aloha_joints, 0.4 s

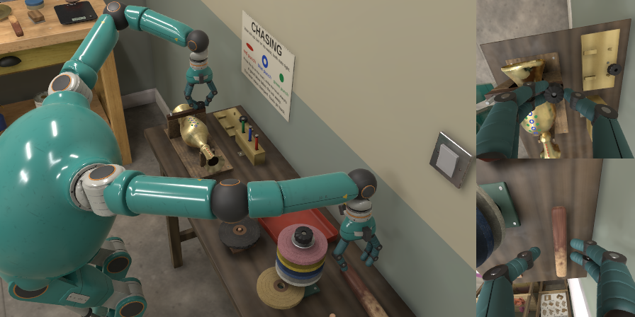R joints 125 77 -106 45 104 -85 -4, 610 -572 99, 0 -19 -98, 100 -7 1, 46, tips 0 -32 145, 12 31 146, -12 31 147. L joints 143 75 -103 105 -68 82 42, 511 212 129, 0 0 -100, 98 -21 0, 22, tips 0 19 145, 12 -19 146, -12 -20 146. Torso joints 338. Base. Camera 3 -1144 1092, 33 69 -64, 90 -43 1
[2.488, 1.316, -1.793, 1.824, -1.181, 1.424, 0.726, 0.17, 0.000, 0.019, 0.145, 0.012, -0.019, 0.146, -0.012, -0.020, 0.146, 2.190, 1.348, -1.852, 0.784, 1.812, -1.489, -0.065, 0.37, 0.000, -0.032, 0.145, 0.012, 0.031, 0.146, -0.012, 0.031, 0.147, 0.338, 0.000, 0.000, 0.000]

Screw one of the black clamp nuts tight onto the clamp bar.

[2.425, 1.323, -1.707, 1.836, -1.211, 1.461, -0.104, 0.05, 0.000, -0.012, 0.128, 0.012, 0.003, 0.136, -0.012, 0.006, 0.135, 2.190, 1.350, -1.852, 0.787, 1.812, -1.488, -0.063, 0.37, 0.000, -0.033, 0.145, 0.012, 0.031, 0.147, -0.012, 0.031, 0.147, 0.339, 0.000, 0.000, 0.000]
